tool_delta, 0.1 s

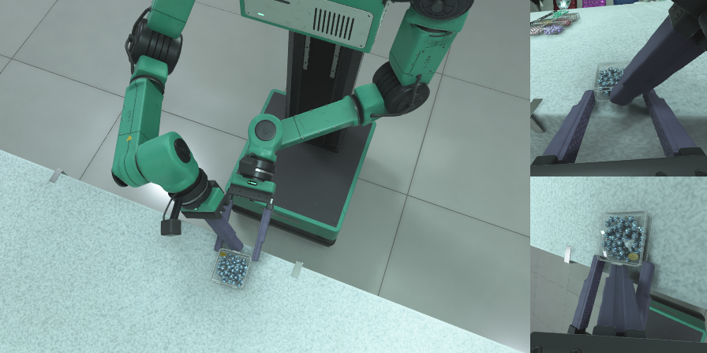R -70 806 223, 43 81 -39, -82 53 21, 0. L -66 817 216, -24 31 -92, -97 0 25, 61. Camera 1579, -2 91 41, 100 2 0

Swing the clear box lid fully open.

R507495493500501500500 L499501499500500500497
